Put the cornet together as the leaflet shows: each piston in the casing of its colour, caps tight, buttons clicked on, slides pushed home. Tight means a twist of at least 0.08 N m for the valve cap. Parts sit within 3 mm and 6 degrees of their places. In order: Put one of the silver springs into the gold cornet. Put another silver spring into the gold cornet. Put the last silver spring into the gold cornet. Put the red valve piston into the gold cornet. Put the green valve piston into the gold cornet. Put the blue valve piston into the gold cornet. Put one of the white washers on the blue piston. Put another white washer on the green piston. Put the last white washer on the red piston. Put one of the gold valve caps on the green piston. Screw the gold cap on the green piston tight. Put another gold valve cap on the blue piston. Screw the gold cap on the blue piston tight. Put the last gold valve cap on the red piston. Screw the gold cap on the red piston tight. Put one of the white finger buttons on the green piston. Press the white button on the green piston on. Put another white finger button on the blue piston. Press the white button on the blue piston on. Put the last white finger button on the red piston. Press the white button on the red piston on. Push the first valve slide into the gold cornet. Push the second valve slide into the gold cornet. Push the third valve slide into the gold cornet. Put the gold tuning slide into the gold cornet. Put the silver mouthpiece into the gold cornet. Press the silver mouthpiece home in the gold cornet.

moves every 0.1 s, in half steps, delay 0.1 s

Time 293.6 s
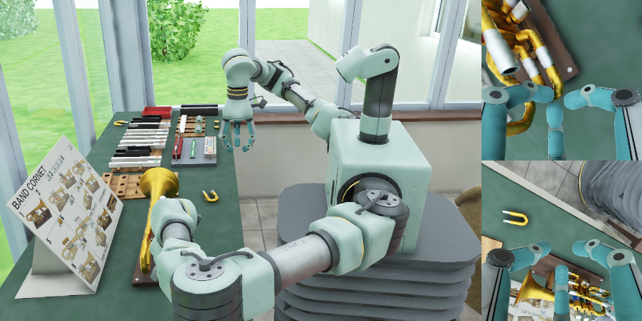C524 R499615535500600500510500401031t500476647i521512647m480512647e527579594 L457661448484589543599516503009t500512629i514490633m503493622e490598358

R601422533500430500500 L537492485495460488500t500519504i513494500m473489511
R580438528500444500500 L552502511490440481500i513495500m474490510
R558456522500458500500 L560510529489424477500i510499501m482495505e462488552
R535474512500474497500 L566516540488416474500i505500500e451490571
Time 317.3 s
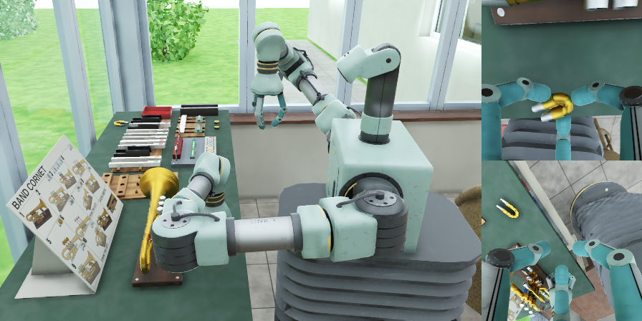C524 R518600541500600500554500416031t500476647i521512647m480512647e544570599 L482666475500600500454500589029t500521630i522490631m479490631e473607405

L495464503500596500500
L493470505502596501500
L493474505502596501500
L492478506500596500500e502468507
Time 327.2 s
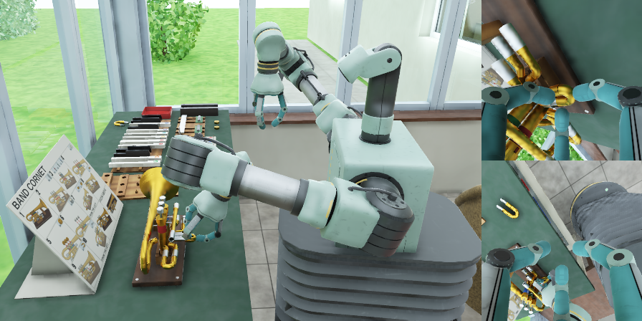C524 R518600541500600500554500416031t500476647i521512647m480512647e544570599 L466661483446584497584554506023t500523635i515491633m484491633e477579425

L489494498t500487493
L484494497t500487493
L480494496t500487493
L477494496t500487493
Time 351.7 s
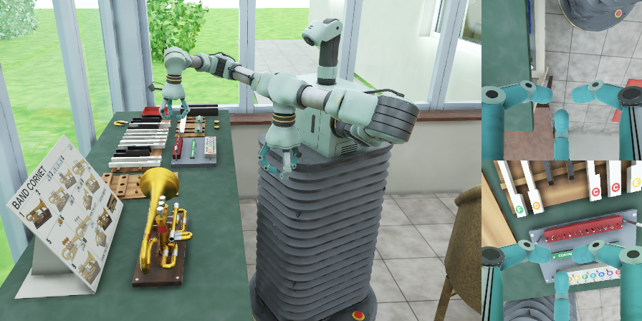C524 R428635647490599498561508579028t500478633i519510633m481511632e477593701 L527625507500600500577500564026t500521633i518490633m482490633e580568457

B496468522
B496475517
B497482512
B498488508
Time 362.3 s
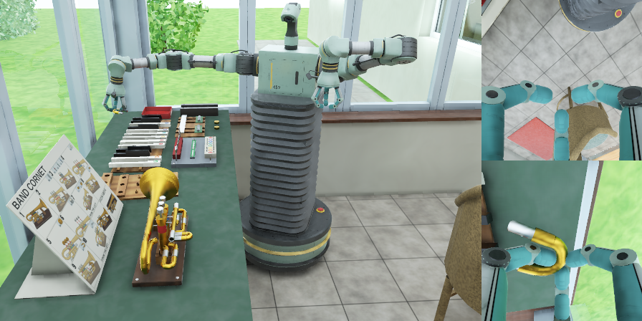C524 R338661748480598498408482536012t500484632i511507632m489507631e415603777 L585625655500600500513500599026t500521633i518490633m482490633e656568657

R601452419
R619472405501498498500
R624480399
R625484397500498497500
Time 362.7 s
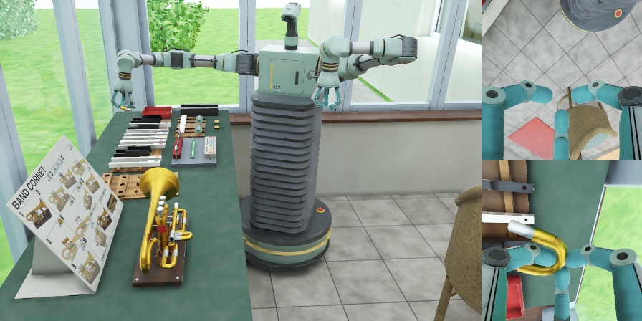C524 R354653735480598499408482535012t500484632i511507632m489507631e416603784 L585625655500600500513500599026t500521633i518490633m482490633e656568657

R625484397
R627484398
R627484398500498497500
R627484396i497493496m501496498
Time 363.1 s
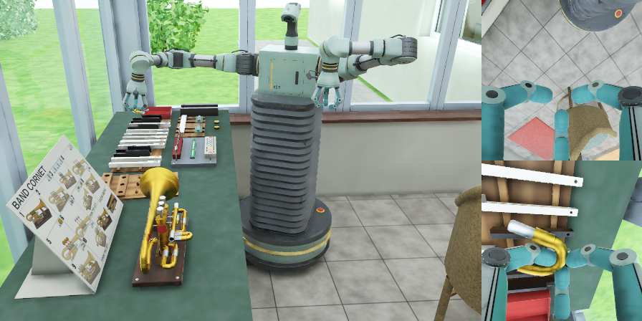C524 R374651717481598499408482534012t500484632i511507632m489507631e416603782 L585625655500600500513500599026t500521633i518490633m482490633e656568657

R625484397500498497500e490480430
R625484397500498497500e491474420
R624484399e491472410
R624482399500498497500e495472400
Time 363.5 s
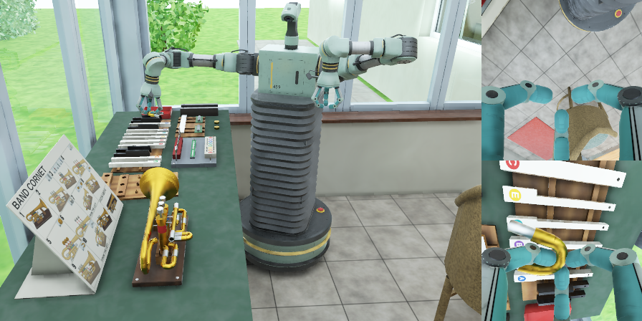C524 R395649700482598499407483533012t500484632i511507632m489507631e414600772 L585625655500600500513500599026t500521633i518490633m482490633e656568657

R624482399e500472388
R625482397498496499500
R625484397
R627484398
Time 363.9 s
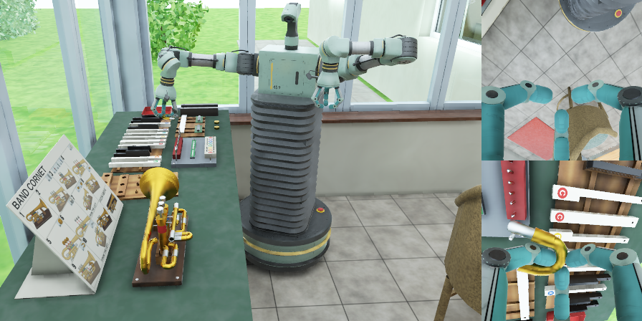C524 R412647685482598499407484532012t500484632i511507632m489507631e413595755 L585625655500600500513500599026t500521633i518490633m482490633e656568657

R625484397500498497500
R624484399
R624484399500498497500
R620484403
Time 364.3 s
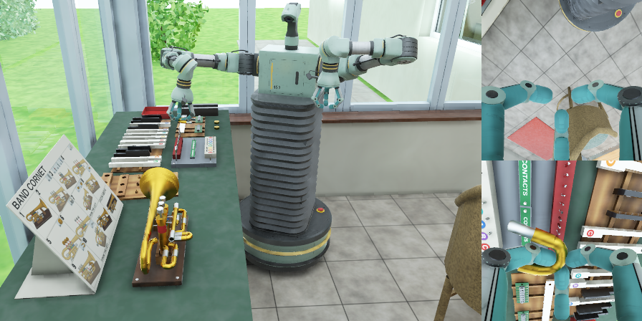C524 R435645665483599498406484531012t500484632i511507632m489507631e417592734 L585625655500600500513500599026t500521633i518490633m482490633e656568657

R612486409498498499500
R592488426
R570490445
R542492468
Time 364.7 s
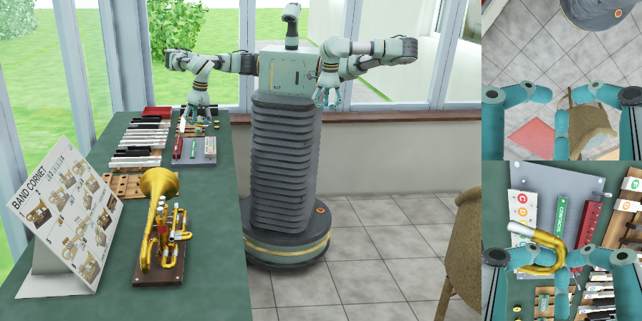C524 R453643650483599498406485530012t500484632i511507632m489507631e426589714 L585625655499600500513500599026t500521633i518490633m482490633e656568657

R520494486
Rt500507496i497494497m501495499
hold
hold
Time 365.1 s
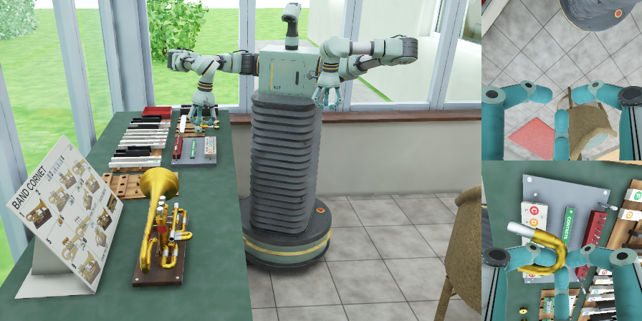C524 R457642647484599498406485530012t500484632i511507632m488506632e430589708 L585625655499600500513500599026t500521633i518490633m482490633e656568657

hold
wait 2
R497498503
hold
hold
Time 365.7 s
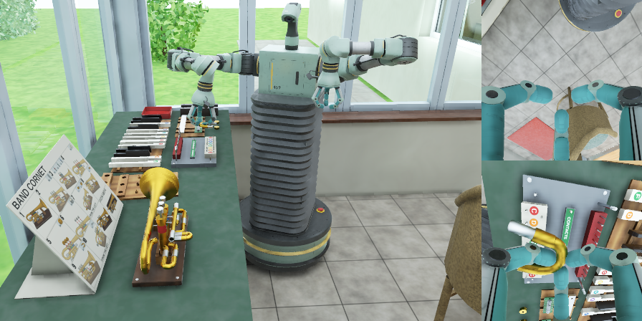C524 R457642647484599498406485530012t500484632i511507632m488506632e430589709 L585625655499600500513500599026t500521633i518490633m482490633e656568657

hold
hold
B501502498
B506506493
B513513485
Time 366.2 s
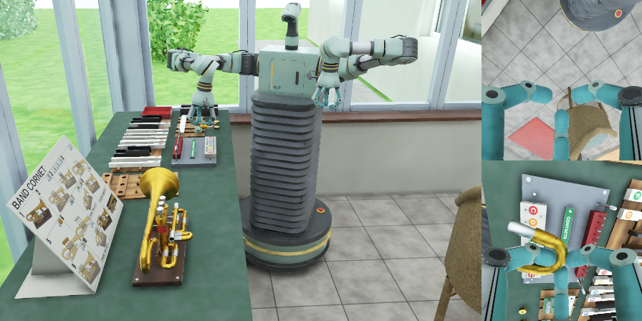C524 R456642647484599498406485530012t500484632i511507632m488506632e430589709 L585625655499600500513500599026t500521633i518490633m482490633e656568657

B520520477
B526526470
B533532463
B538537457
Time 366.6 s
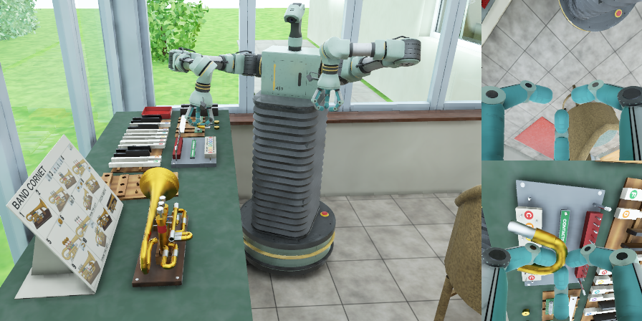C524 R455643644484599499408485536012t500484632i511507632m488506632e432589707 L584625644500600500519500598026t500521633i518490633m482490633e655568642

B543541452
B546544448
B550546444
B552548442
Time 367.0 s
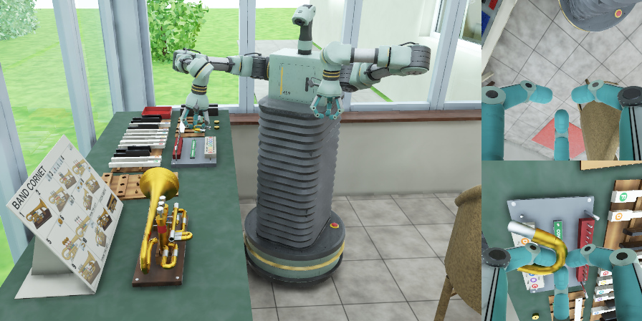C524 R451642638484599501414485548012t500484632i511507632m488506632e437589703 L579625620499600500533500595026t500521633i518490633m482490633e649568608

B553549441
B552549441
B551548442
B549546445
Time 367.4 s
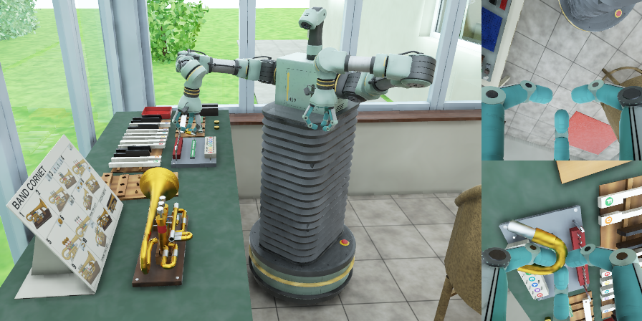C524 R445643630484599504423485562012t500484632i511507632m488506632e442589697 L568625590500600501548500588026t500521633i518490633m482490633e634568567

B546543448
B541539453
B536535458
B531530464
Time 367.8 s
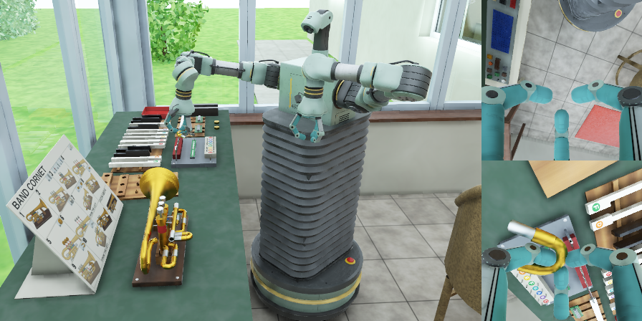C524 R439643624485599506434485573012t500484632i511507632m488506632e446589692 L554625566500600501561500579026t500521633i518490633m482490633e616568534

B525525471
B519519479
B512512487
B505505494
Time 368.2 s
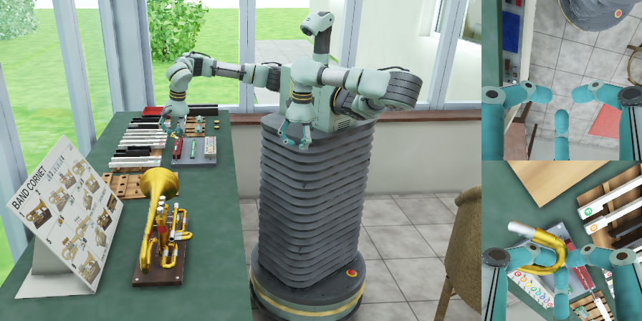C524 R435643622485599508440485578012t500484632i511507632m488506632e448589688 L545625555500600501567500574026t500521633i518490633m482490633e603568515

B501505495
B501512490
B503523482
B506532474
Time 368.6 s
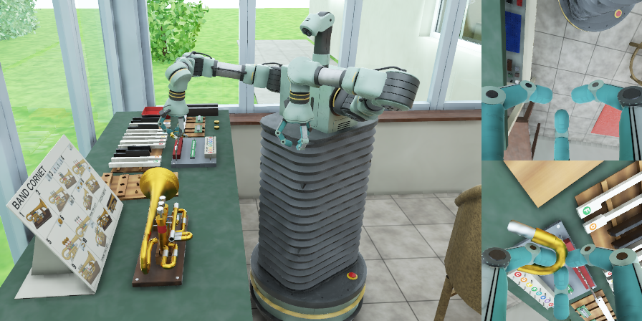C524 R434642622486599508442485580012t500484632i511507632m488506632e450589687 L543625553500600500569500572026t500521633i518490633m482490633e601568511

B508541467
B510549461
B511555456
B512560451
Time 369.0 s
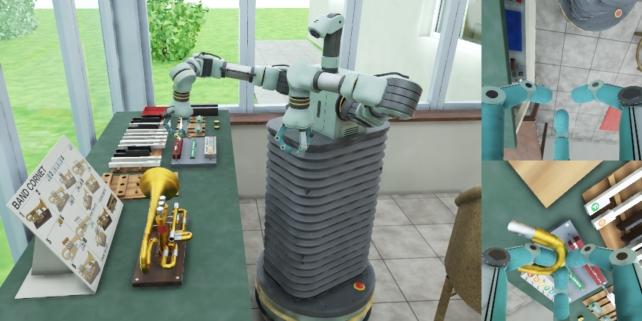C524 R440643620486599509450485585012t500484632i511507632m488506632e461589683 L541625540500600501576500565026t500521633i518490633m482490633e596568495

B513565447
B514568444
B515570443
B515570443
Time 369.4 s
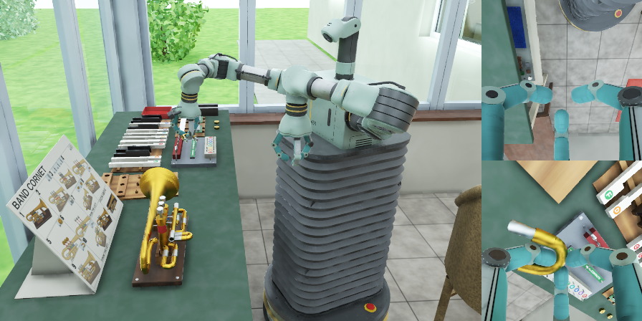C524 R448642617488599511463485592012t500484632i511507632m488506632e478589676 L537625523500600500585500553026t500521633i518490633m482490633e583568469

B515570443
B514568445
B513564447
B512559451
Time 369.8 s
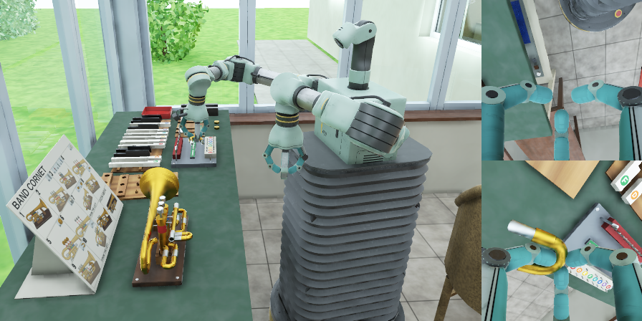C524 R457642611490599513479485597012t500484632i511507632m488506632e496589665 L528625503500600501592500538026t500521633i518490633m482490633e565568443

B511554456
B509548462
B507539468
B506531475
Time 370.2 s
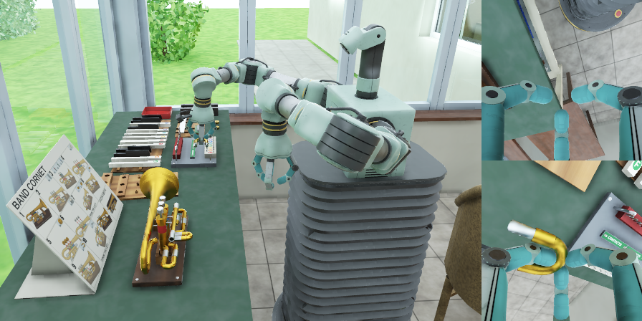C524 R462642605492599514492485598012t500484632i511507632m488506632e509589654 L519625489500600501597500526026t500521633i518490633m482490633e548568425

B504522482
B502512490
hold
hold
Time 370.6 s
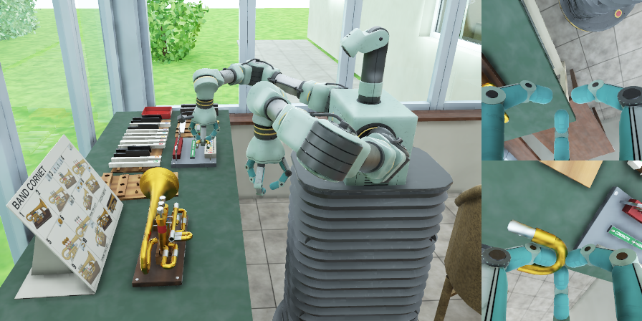C524 R465642603493599515497485599012t500484632i511507632m488506632e514589649 L515625484500600501598500520026t500521633i518490633m482490633e540568419

hold
hold
hold
hold
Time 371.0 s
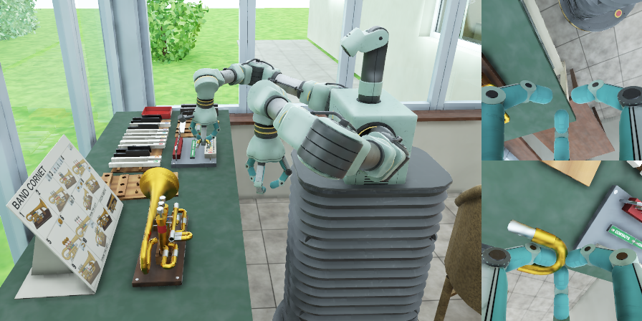C524 R465643604492599514497485599012t500484632i511507632m488506632e514589649 L515625485500600500598500520026t500521633i518490633m482490633e540568419

hold
hold
R502510486
R502526464501500498500
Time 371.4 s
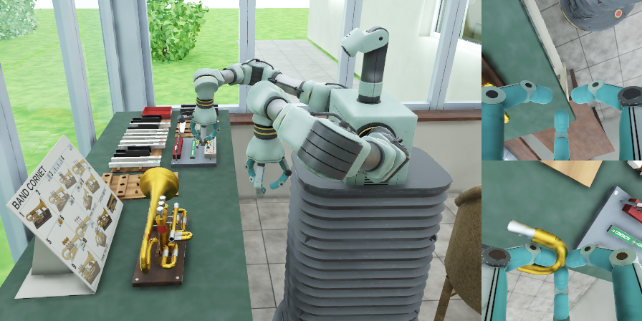C524 R465642603493599515497485599012t500484632i511507632m488506632e514589649 L515625484500600501598500521026t500521633i518490633m482490633e540568418

R503552433
R503574409503500497500
R502590389503498497500
R502598379503498497500
